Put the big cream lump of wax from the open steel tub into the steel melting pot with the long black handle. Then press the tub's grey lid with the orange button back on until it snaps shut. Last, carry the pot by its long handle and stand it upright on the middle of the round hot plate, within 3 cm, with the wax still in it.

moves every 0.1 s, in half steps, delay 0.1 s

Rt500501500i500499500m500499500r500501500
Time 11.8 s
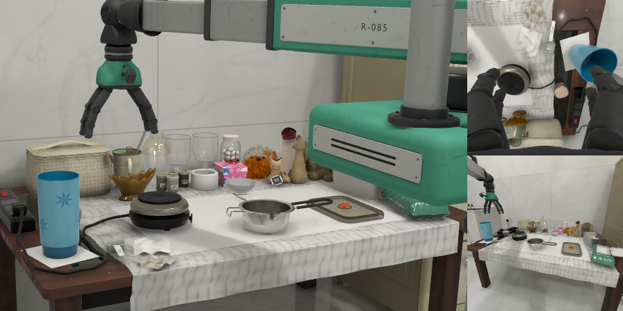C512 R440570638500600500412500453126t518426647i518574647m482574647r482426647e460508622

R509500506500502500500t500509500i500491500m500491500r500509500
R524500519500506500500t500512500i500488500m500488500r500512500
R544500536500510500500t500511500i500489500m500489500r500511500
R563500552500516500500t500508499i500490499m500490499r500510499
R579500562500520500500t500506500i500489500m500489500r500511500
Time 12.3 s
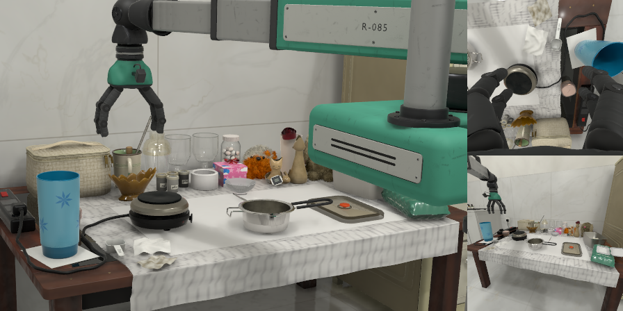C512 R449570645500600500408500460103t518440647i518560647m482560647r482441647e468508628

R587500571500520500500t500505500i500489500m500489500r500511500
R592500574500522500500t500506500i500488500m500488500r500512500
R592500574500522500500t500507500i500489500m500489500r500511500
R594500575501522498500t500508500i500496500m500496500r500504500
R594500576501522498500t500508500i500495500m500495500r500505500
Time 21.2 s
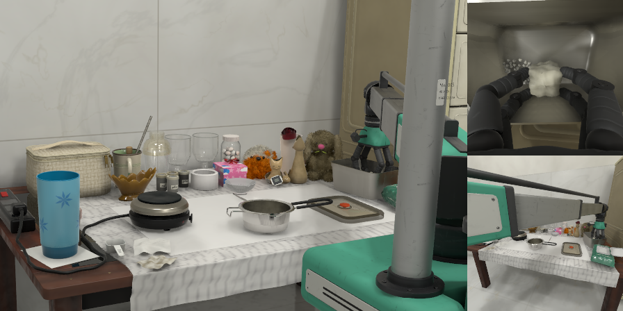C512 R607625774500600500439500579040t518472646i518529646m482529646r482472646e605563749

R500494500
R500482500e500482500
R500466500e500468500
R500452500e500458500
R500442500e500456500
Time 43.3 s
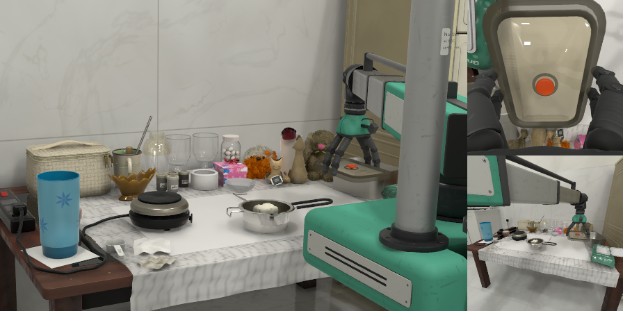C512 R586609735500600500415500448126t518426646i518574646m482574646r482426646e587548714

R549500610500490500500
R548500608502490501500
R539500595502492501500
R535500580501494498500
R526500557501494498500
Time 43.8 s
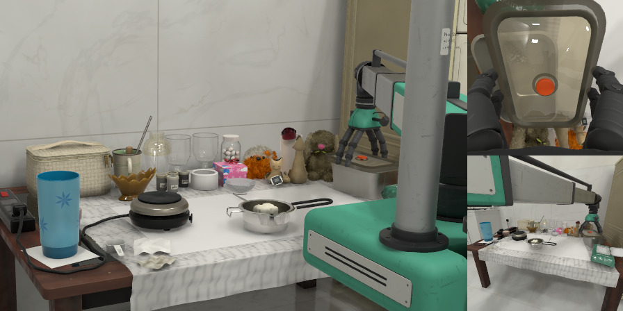C512 R598609764500600500419499441126t518426646i518574646m482574646r482426646e598548741

R515500537
R506500516
R503500505
hold
hold
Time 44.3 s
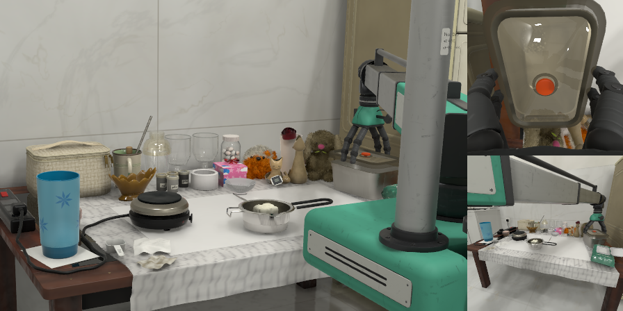C512 R601609771500600500421500439126t518426646i518574646m482574646r482426646e600548746

hold
R498510499e500510500
R500526500e500526500
R500536500e502536501
R500534500e502534501
R500520500e500522500
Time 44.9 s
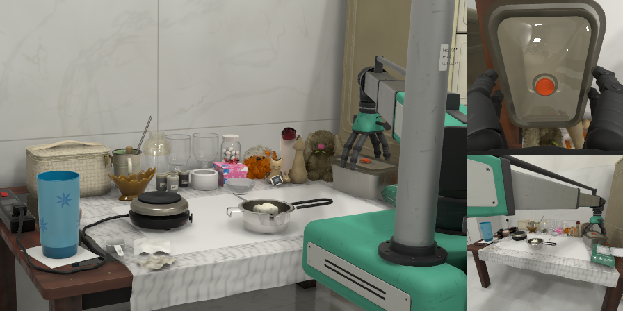C512 R601615771500600500421500439126t518425646i518574646m482574646r482425646e600554746

hold
hold
hold
R500506500
R500496500e501488496
R500486500e501480498
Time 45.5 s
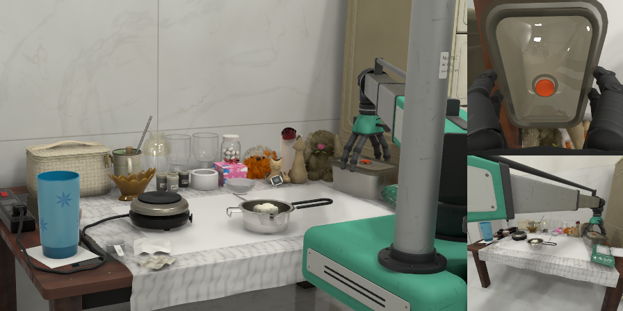C512 R601615771500600500421500439126t518425646i518574645m482574646r482425645e600555746

R500486500e501482498
hold
hold
hold
hold
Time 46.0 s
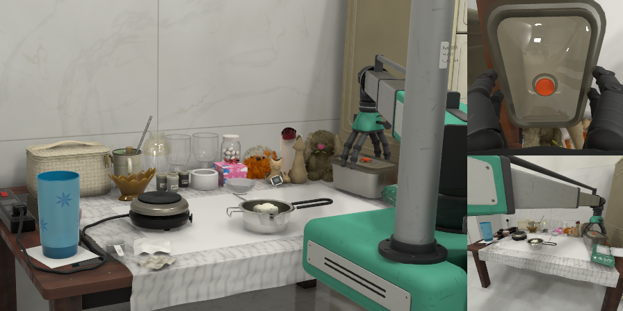C512 R601613771500600500421500439126t518425646i518574646m482574646r482425646e600552746

hold
hold
hold
hold
hold
R498504499
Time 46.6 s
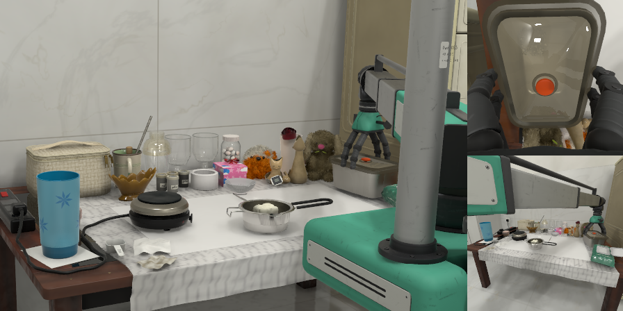C512 R601613771500600500421500439126t518425646i518574646m482574646r482425646e600552746

R498510499
R500510500
hold
R500498500
hold
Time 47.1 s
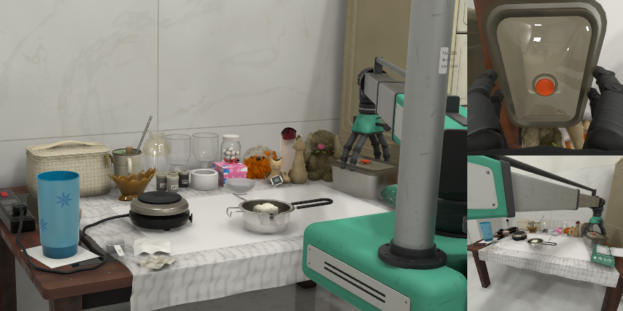C512 R601615771500600500421500439126t518425646i518574646m482574646r482425646e599553746

hold
hold
R500502500t500518505i500473506m500473506r500528506
Rt500501500i500500501m500500501r500500501
Rt500499500i500501500m500501500r500499500
Rt500498500i500502500m500502500r500498500
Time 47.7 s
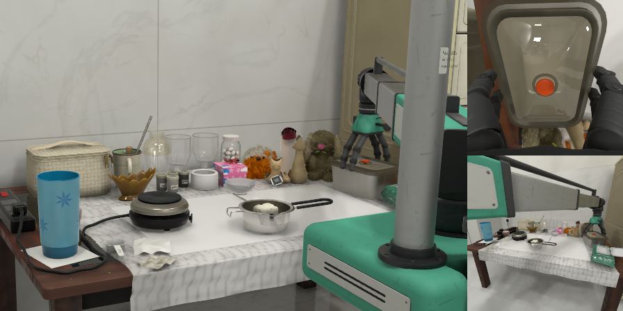C512 R601615771500600500421500439126t518423645i518577645m482577645r482423645e600553746

Rt500497499i500502499m500502499r500498499
Rt500494496i500506496m500506496r500494496
Rt500494496r500494496
Rt500496497r500496497
Rt500499499i500501499m500501499r500499499
Rt500501500
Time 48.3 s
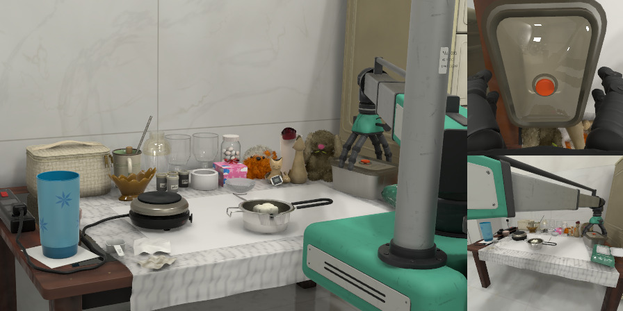C512 R601615771500600500421500439126t518417641i518583641m482583642r482417641e599553746

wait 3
R500498500
R500490500e502490501
R500476500e502476501
R500464500e502464501
R500466500e502466501
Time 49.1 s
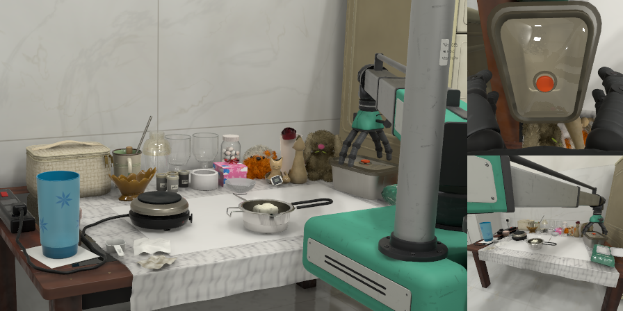C512 R601610771500600500421500439126t518417641i518582641m482582642r482417641e600549746

R500480500e502480501
hold
hold
R499500498i500501500
R491500485501508502500t500508505i500492505m500492505r500508505
R482500468503520503500t500511505i500489505m500489505r500511505
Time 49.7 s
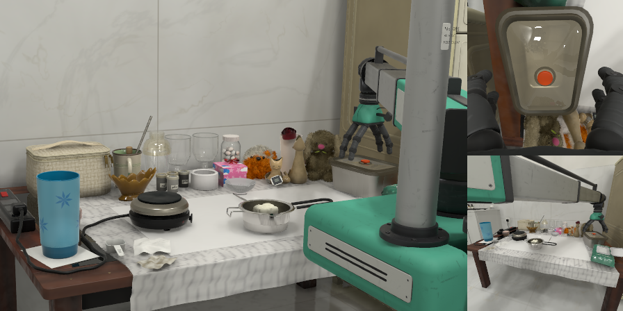C512 R601608770500600500420500440126t518418641i518583641m482582642r482417641e599546744

R469500446507534504500t500510504i500488504m500489504r500511504
R457498429509546504500t500507502i500489502m500489502r500511502
R448498414512554503500i500487501m500487501r500513501
R444498407512560503500t500503500i500487500m500488500r500513500
R443496404514562504500t500505500i500488500m500489500r500512500
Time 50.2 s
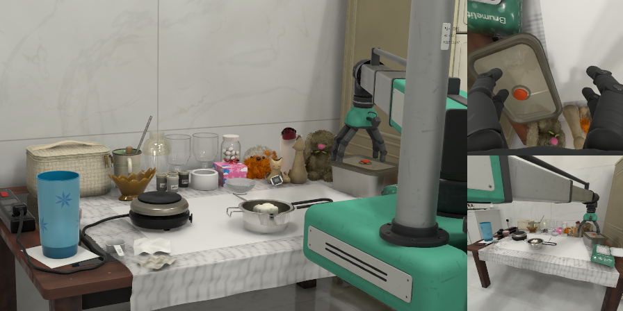C512 R590607752498600509403500476117t518431647i518564647m482563647r482436647e589546718

R442496406514562502500t500510500i500488500m500489500r500512500
R441496404513562499500t500510500i500488500m500488500r500512500
R440494406513562497500t500510500i500488500m500489500r500512500
R440494406514562495500t500509500i500488500m500489500r500512500
R440494406512562495500t500509500i500488500m500488500r500512500
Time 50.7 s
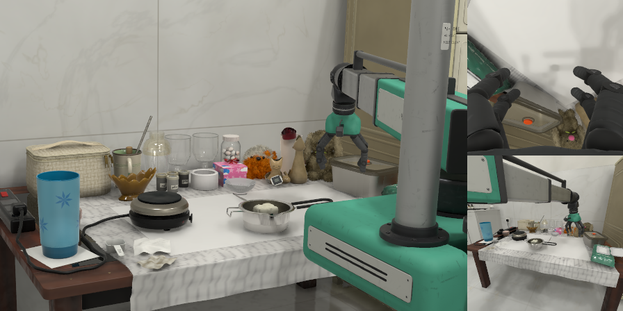C512 R574606726508597521406500535085t518444647i518545647m482546647r482454646e569546685

R440494406510562492500t500509500i500495500m500489500r500505500
R440492407510562492500t500510500i500495500m500495500r500505500
R440492407508562492500t500510500i500496500m500496500r500504500
R441492410507562489500t500510500
R447492420507556489500t500502499i500495499m500494499r500505499
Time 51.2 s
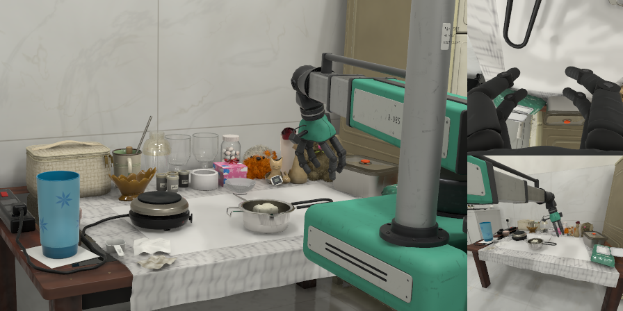C512 R558604700528594520441500581060t518459647i518536647m482535647r482464647e545546661

R456492432504546491500t500511498i500482496m500482496r500519496
R470494451502534494500t500502500i500498500m500497500r500502500
R479498470501522496500t500512498i500489498m500490498r500511498
R490498485t500499501i500509502m500510502r500490502
R497500495500502500500
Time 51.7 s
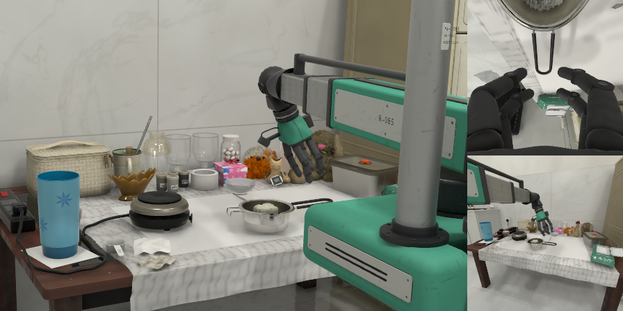C512 R549602685540591512471500596042t518468646i518526645m482526645r482474645e534546654

Rt500495501
hold
Ri500502500r500499500
hold
hold
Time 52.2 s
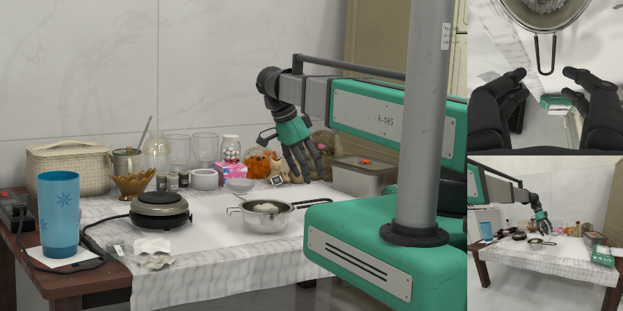C512 R549602685540591512472500596052t518466647i518534647m482534647r482466647e534546654

hold
R500506500
R500520500e499520502
R500536500e501534502
R500548500e503542503
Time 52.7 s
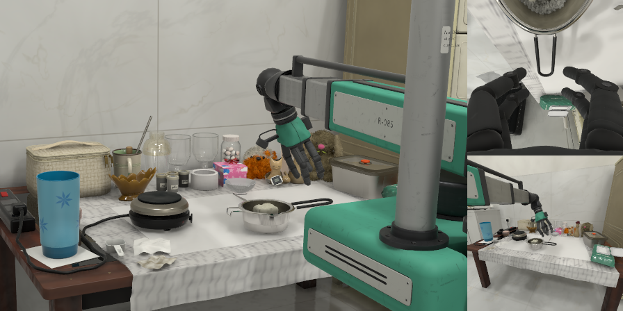C512 R549605685540591512472500596052t518466647i518534647m482534647r482466647e534550654

R500556500e505544503
R499556502e505544503
R500552500e501542502
R500550500e500542500
R500540500e494542500
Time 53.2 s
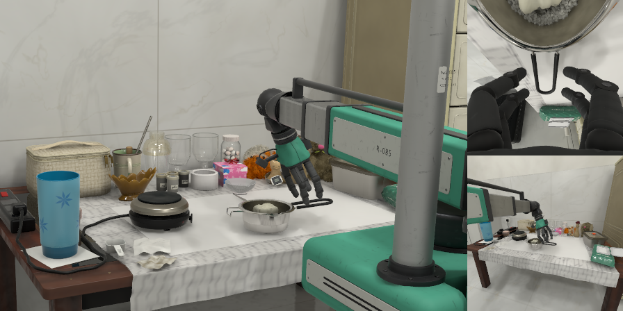C512 R549617685538592512472500596052t518466647i518534647m482534647r482466647e534561654

R500524500e496526501
hold
hold
hold
hold
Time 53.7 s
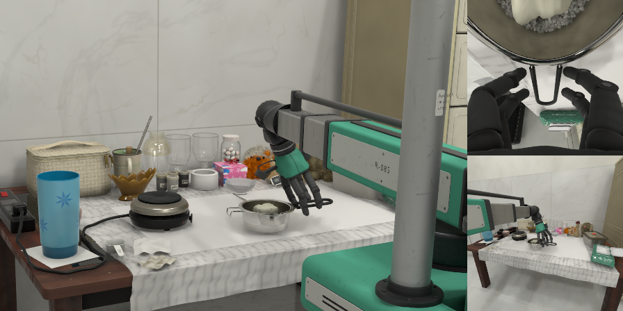C512 R549622685540591512472500596052t518466647i518534647m482534647r482466647e534566654

hold
hold
hold
hold
hold
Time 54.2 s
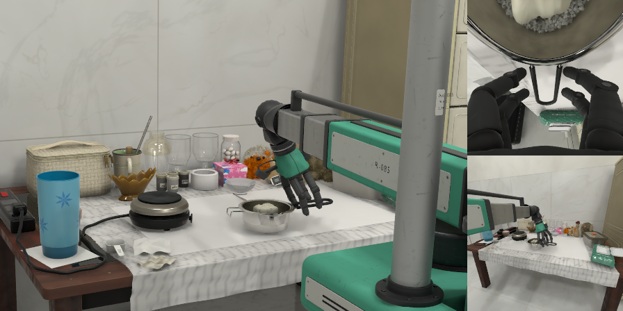C512 R549622685540591512472500596052t518466647i518534647m482534647r482466647e534566654

hold
hold
hold
hold
hold
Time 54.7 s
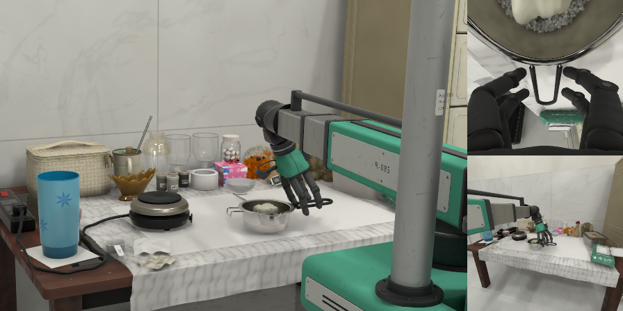C512 R549622685540591512472500596052t518466647i518534647m482534647r482466647e534566654

hold
hold
hold
hold
hold
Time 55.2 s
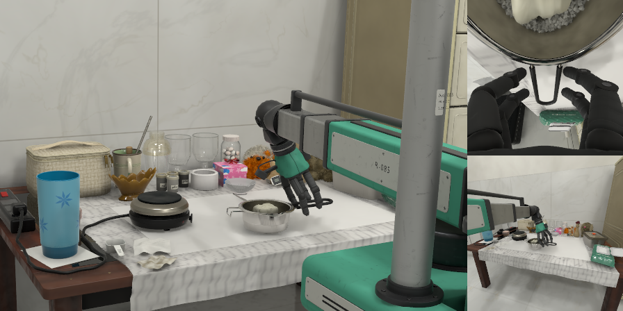C512 R549622685540591512472500596052t518466647i518534647m482534647r482466647e534566654

hold
hold
hold
hold
hold
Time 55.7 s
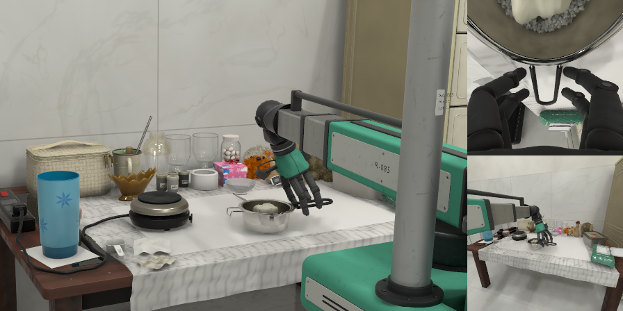C512 R549622685540591512472500596052t518466647i518534647m482534647r482466647e534566654

hold
Rt500505500i500495500m500495500r500505500
hold
Rt500505500i500495500m500495500r500505500
Rt500505500i500495500m500495500r500505500
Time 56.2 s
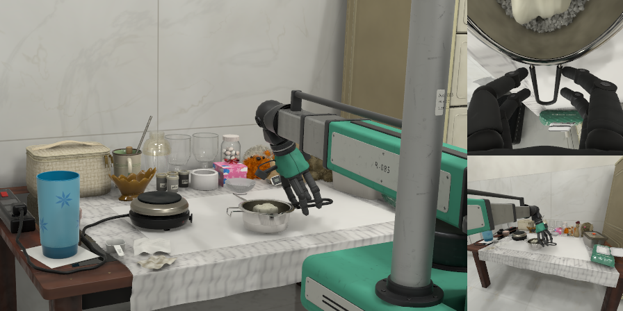C512 R549622685540591512472500596044t518470647i518530647m482530647r482470647e534566654

Rt500505500i500495500m500495500r500505500
Rt500505500i500495500m500495500r500505500
Rt500505500i500495500m500499500r500501500
Rt500501500i500495500
Rt500503499i500495499m500493498r500506499
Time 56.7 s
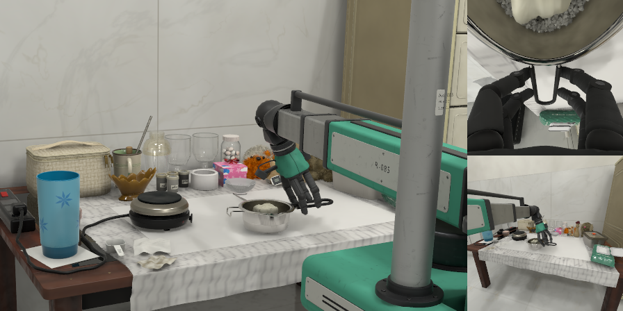C512 R549622685540591512472500596033t518476647i518525647m482527647r482473647e534566654

Rt500506498i500491497m500487497r500511497
Rt500508497i500490496m500486496r500513496
Rm500488497
Rt500507498i500491497
Rr500511497
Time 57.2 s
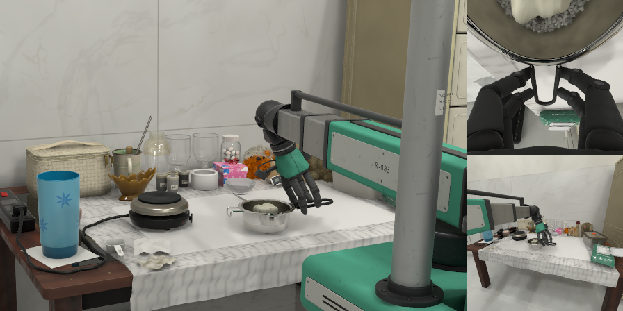C512 R549622685540591512472500596030t518477646i518523646m482526647r482475646e534566654

hold
hold
hold
R500500500
R500492500e501490502
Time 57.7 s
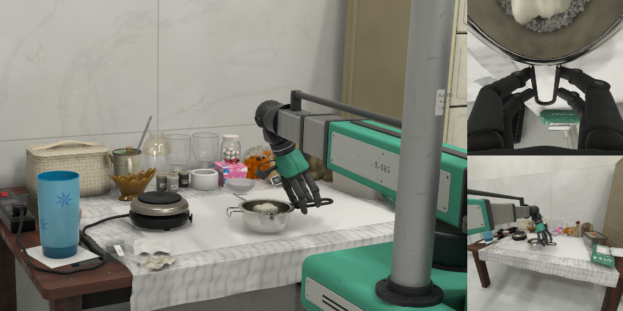C512 R549622685540591512472500596030t518477646i518523646m482526647r482475646e534566654

R500478500e501476502
R500462500e499464502
R498448499e496458501
R498444499e494456500
R500444500e496456501
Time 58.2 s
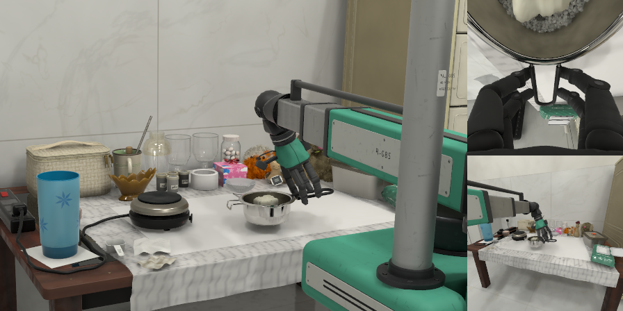C512 R549615685541590512472500596031t519477646i518523646m482526647r482475646e533559654

R500448500498500506500e499458502
R500450500e501458502
R500448500e501458502
R500454500e503458503
R500466500e507464504
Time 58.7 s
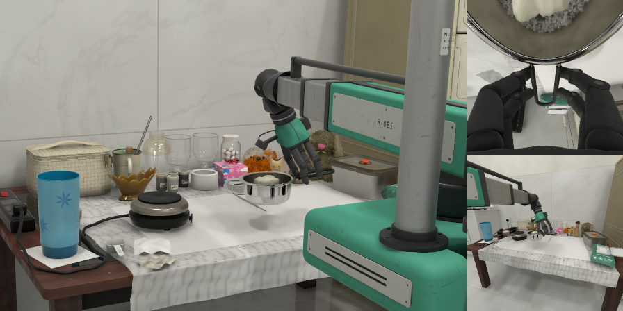C512 R549602685542590513472500596031t519477646i518523646m482526647r482475646e533547654

Re505484503
hold
hold
hold
hold
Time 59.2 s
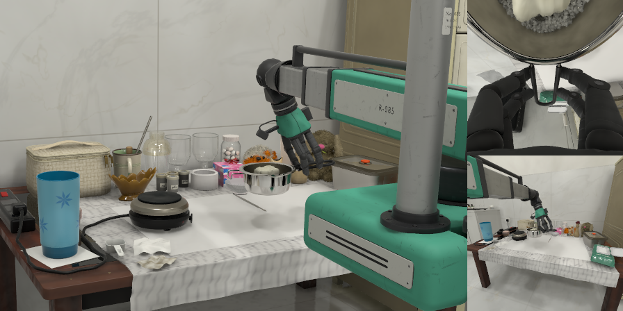C512 R549598685540591512472500596031t519477646i518523646m482526647r482475646e534542654

hold
hold
hold
hold
hold
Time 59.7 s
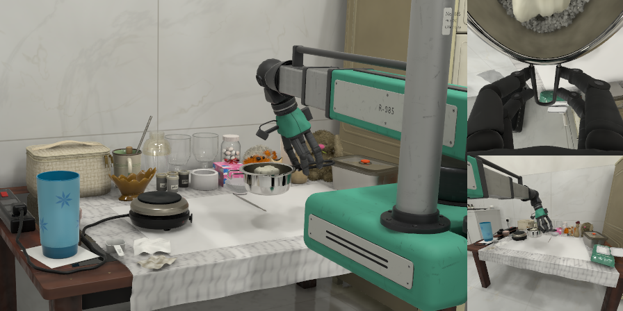C512 R549598685540591512472500596031t519477646i518523646m482526647r482475646e534542654

R485502500
R469502500
R450500501
R435500502
R423502502
